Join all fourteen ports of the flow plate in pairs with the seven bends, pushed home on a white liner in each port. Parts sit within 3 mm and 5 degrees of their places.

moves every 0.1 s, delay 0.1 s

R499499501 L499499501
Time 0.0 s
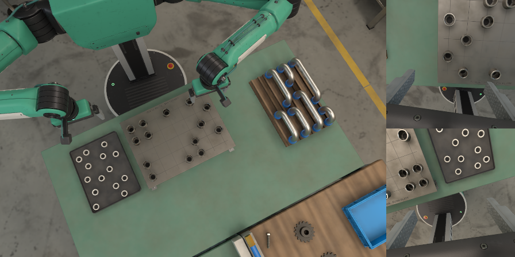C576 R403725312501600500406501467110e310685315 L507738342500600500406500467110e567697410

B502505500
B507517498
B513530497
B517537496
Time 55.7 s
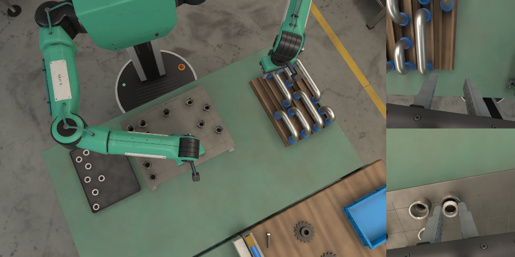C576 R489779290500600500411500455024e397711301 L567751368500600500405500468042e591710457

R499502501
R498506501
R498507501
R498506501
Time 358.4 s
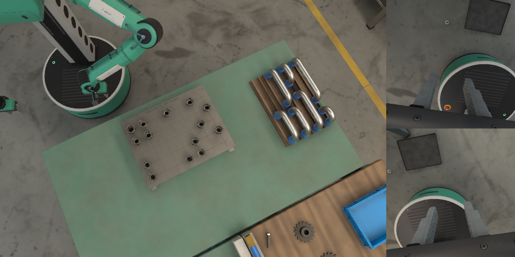C576 R265843356500600500400500492042e179757371 L374843378500600500400500492042e448742407

R500522501e501521500 L500522501e499522498
R500524501e502522500 L500525501e498523498
R500521501e501521500 L499522501e499521499
R500519500e501520499 L499519501e499520499
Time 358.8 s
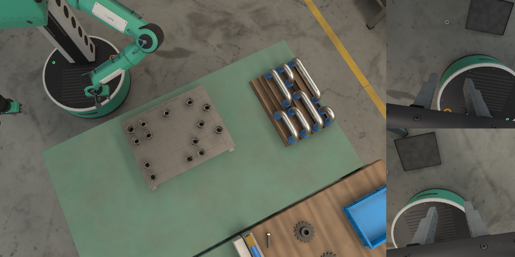C576 R265853356499600500400499492042e179766371 L374853378500600500400500492042e448751407

R500519500e500520499 L500518501e500520499
R500521501e500522500 L500520501e500521500
R499520501e500521500 L500520500e499521500
R499518501e500519499 L500519500e500520499
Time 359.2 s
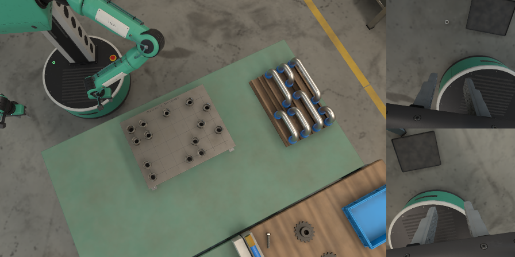C576 R265862356500600500400500492042e179775371 L374862378500600500400500492042e448760407

R500520501e501521499 L500520501e499521499
R500520500e501521500 L500520501e500521499
R500520500e501521500 L500520501e499521499
R499520501e500520500 L499519500e499521499
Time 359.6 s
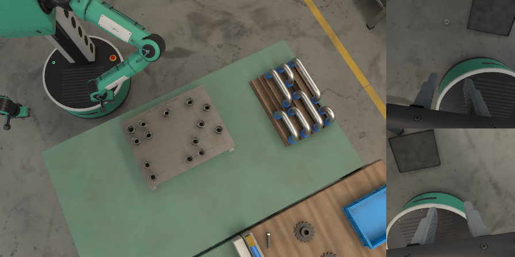C576 R265871356500600500400500492042e179784371 L374871378500600500400500492042e448769407

R500519501e500520500 L499519500e500520499
R500518500e500520499 L500518501e500520499
R500520501e501521499 L500520501e500521500
R500520501e501521500 L500520501e500521500
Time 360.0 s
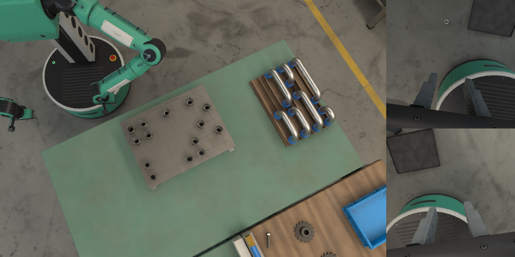C576 R265880356500600500400500492042e179793371 L374880378500600500400500492042e448778407

R500519501e501520500 L500519500e499520499
R499519500e500519500 L500519500e499519499
R499518500e500519499 L499517501e500519499
R500519501e500520499 L500519501e500520499
